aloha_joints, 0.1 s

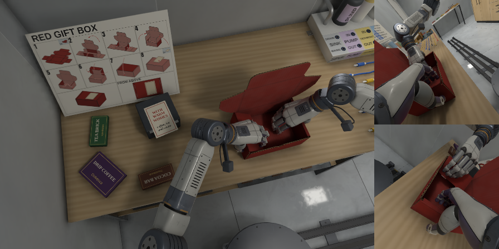R joints 54 36 -71 89 86 -63 -50, 509 -90 20, 1 -8 -100, -4 100 -8, 66, tips 15 6 125, 21 87 125, 4 87 125, -12 88 122, -27 90 109. L joints 30 33 -39 97 87 -71 -52, 465 74 55, -8 -24 -97, -5 97 -23, 49, tips 15 -17 124, 21 -79 125, 4 -82 125, -13 -79 121, -27 -80 109. Torso joints 677. Base. Camera 251 338 921, 36 -9 -93, -23 -97 0
[0.528, 0.583, -0.684, 1.695, 1.510, -1.247, -0.910, 0.51, 0.015, -0.017, 0.124, 0.021, -0.079, 0.125, 0.004, -0.082, 0.125, -0.013, -0.079, 0.121, -0.027, -0.080, 0.109, 0.947, 0.621, -1.244, 1.545, 1.500, -1.097, -0.876, 0.69, 0.015, 0.006, 0.125, 0.021, 0.087, 0.125, 0.004, 0.087, 0.125, -0.012, 0.088, 0.122, -0.027, 0.090, 0.109, 0.677, 0.000, 0.000, 0.000]

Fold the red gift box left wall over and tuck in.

[0.562, 0.571, -0.716, 1.664, 1.491, -1.290, -0.874, 0.43, 0.016, -0.021, 0.123, 0.021, -0.076, 0.125, 0.004, -0.080, 0.125, -0.013, -0.078, 0.122, -0.027, -0.078, 0.109, 0.946, 0.609, -1.261, 1.525, 1.484, -1.106, -0.872, 0.72, 0.015, 0.006, 0.125, 0.020, 0.088, 0.126, 0.005, 0.093, 0.127, -0.012, 0.088, 0.122, -0.027, 0.090, 0.109, 0.677, 0.000, 0.000, 0.000]
